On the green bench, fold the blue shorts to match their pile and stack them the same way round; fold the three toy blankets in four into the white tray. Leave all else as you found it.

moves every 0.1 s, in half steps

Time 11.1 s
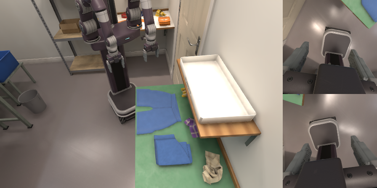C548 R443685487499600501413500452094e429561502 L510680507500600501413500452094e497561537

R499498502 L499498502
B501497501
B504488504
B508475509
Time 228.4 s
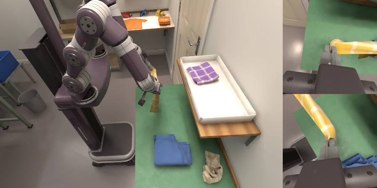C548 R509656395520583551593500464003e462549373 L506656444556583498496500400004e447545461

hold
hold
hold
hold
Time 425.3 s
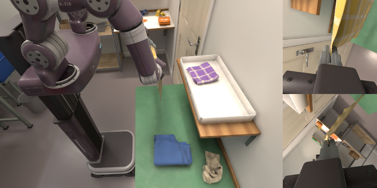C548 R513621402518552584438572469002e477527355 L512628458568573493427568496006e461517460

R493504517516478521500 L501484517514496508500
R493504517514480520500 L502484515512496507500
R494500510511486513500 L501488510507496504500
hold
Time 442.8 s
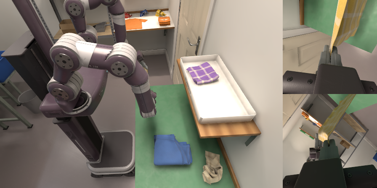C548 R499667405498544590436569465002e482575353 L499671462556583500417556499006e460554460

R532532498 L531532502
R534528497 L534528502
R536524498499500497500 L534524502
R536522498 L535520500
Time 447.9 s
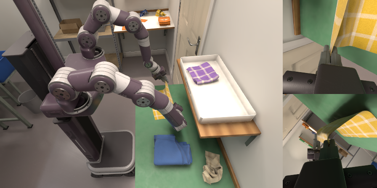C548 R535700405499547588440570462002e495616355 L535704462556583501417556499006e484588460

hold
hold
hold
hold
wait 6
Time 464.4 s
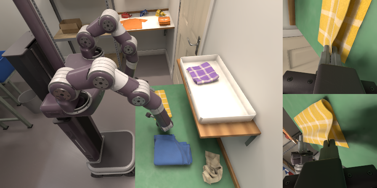C548 R515719401491568573481571432002e491618358 L510721457577563510437577492006e476616451

R498522499489498496511 L497508501501500498510
R498512499 L498504499501500498507
R500502500497500501500
R500498500
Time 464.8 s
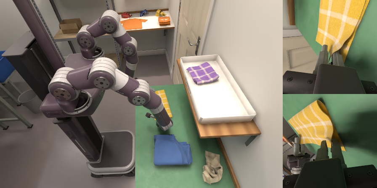C548 R515722401491571570481568429013e490619359 L510722457577563510438578493013e476618451

hold
hold
R498498499 L497498501
R500496493498500499500 L498498508
R499494486496500500500 L497498517
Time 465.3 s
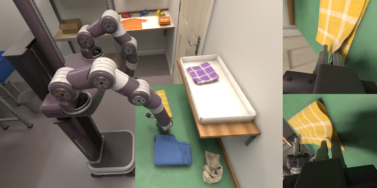C548 R515722401491571570481568429013e491618359 L510722458577563510438578493013e476618451

R501494482494500499500 L495498525
R501494479489500498500 L493496528
R500492477485500498500 L493494531
R500488477483500497500 L494492534
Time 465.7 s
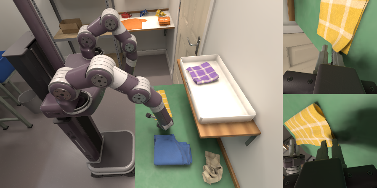C548 R516720396492577564482562423013e491614358 L509722464577563510438578493013e476618458

R502480478482500499500 L495488536
R502470478480500498500 L496478537
R501456482480500498500 L496464535
R498448487482500499500 L494454529
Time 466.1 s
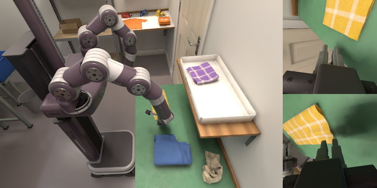C548 R517715392494584554483552417013e491603359 L508718470577563510438578492013e474613468

R499462495489500498500 L494466518
R497486498496500500500
R498498499 L500498500
hold
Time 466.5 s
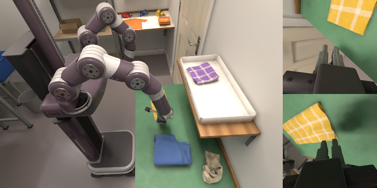C548 R517711391494587550483548414013e491597361 L508714473577563510438578492013e474609471

hold
hold
R499492513496498491505
R501486526494496483510
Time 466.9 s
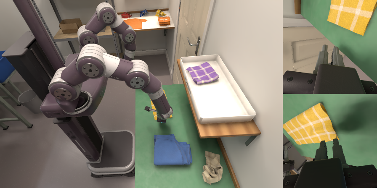C548 R517710393497588548486547413023e491596362 L508714473577563510438578492013e474609471

R498484534492494479500
R497486533492494479505
R497490536493494477500
R497492536493494477506e460494532
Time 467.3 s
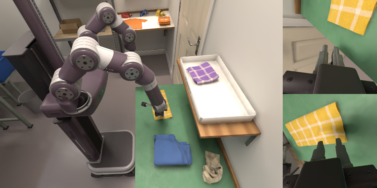C548 R517708400509590543497544410034e485592369 L508714473577563510438578492013e474609471

R497496536491496480500
R495498536487496483508
R493502540485496486500
R490506541482496487507
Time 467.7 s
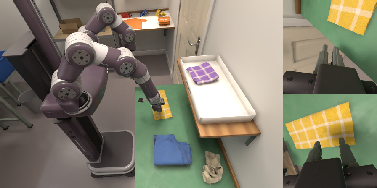C548 R516708408518592534504534406049e478592376 L508714473577563510438578492013e474609471

R492508542482498487500
R491510543480498486507
R492512544481498489500
R496514546480496490507
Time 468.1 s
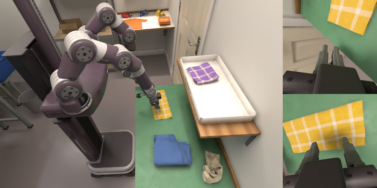C548 R515711417526594521508520402063e473594387 L508714473577563510438578492013e474609471

R499518546480496495500
R499524546478496498507
R499530548478496501500
R499532546480496502500
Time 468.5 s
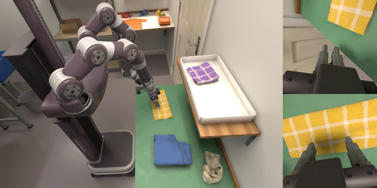C548 R514717427526596507511504401070e478596403 L508714473577563510438578492013e474609471

R499520530488498500500
hold
R502494501501500498500
hold
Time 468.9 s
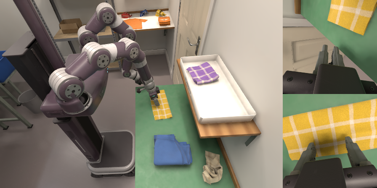C548 R514718429526597503512500401070e479598410 L508714473577563510438578492013e474609470

R500498500
R500500500
R500510496
R499522490
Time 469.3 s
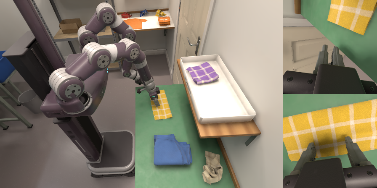C548 R515720429526597503512500401070e480599409 L508714473577563510438578492013e474609471

R500526488
R499520490
R499514495
R498510499
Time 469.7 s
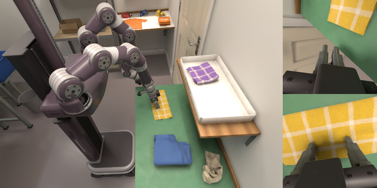C548 R515725428526597503512500401070e480604408 L508714473577563510438578492013e474609471

R498506499
R498502499
hold
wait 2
R498504499500500500494
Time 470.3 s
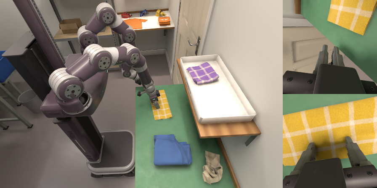C548 R515725428526596503512500401070e480605408 L508714473577563510438578492013e474609471

hold
hold
hold
R498502496502500501495
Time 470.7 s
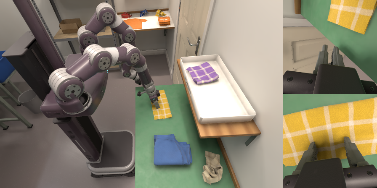C548 R515725428526596503512500401064e480605409 L508714473577563510438578492013e474609471

hold
hold
hold
R497504498500500500495
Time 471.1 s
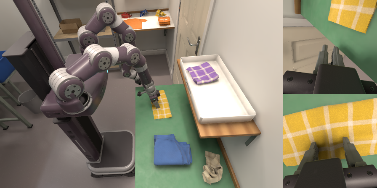C548 R515725428526597503512500401059e480605408 L508714473577563510438578492013e474609471

hold
hold
hold
R497502498500500500495
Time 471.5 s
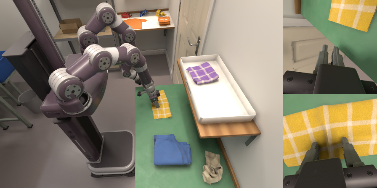C548 R515725428526597503512500401055e480605409 L508714473577563510438578492013e474609471

hold
hold
hold
R498504496502500501496
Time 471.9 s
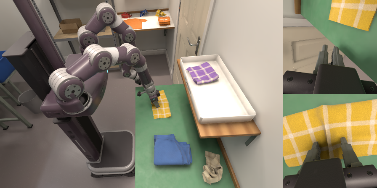C548 R515725428526597503512500401050e480605409 L508714473577563510438578492013e474609471

hold
hold
hold
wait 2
R499502497500502500494
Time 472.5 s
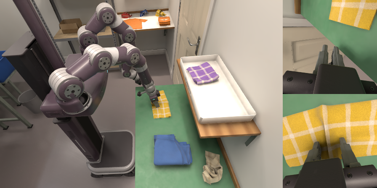C548 R515725428526597503512500401042e480605408 L508714473577563510438578492013e474609471

hold
hold
hold
R497502498501500498496
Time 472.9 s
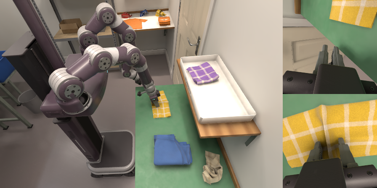C548 R515725428526597503511500401036e480605409 L508714473577563510438578492013e474609471

hold
R498504499500500500500
hold
R497502498500500500494
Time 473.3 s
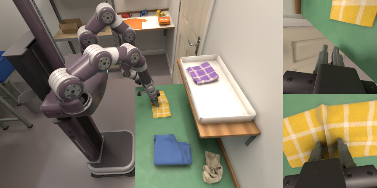C548 R515725428526597503511500401030e480605409 L508714473577563510438578492013e474609471

hold
hold
hold
hold
R499504497500500500495
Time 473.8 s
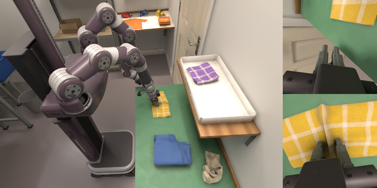C548 R515725428526596503511500401030e480605409 L508714473577563510438578492013e474609471

hold
hold
hold
R498502496500500500495
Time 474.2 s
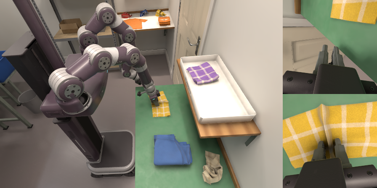C548 R515725428526596503511500401025e480605409 L508714473577563510438578492013e474609471

hold
hold
hold
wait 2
R497504498500500500495
